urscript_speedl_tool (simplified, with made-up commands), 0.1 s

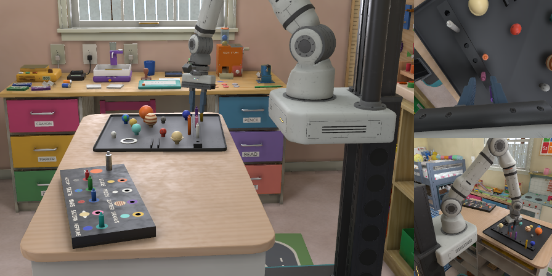R -33 465 1833, -6 99 -13, -92 0 39, 27. Base. Camera 553, 0 30 95, 100 -1 0

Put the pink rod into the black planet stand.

speedl(in_tool([-0.011, 0.000, 0.074, 0.00, 0.00, 0.00]), a=5)
rq_move(193)
set_base([0.000, 0.000, 0.00])
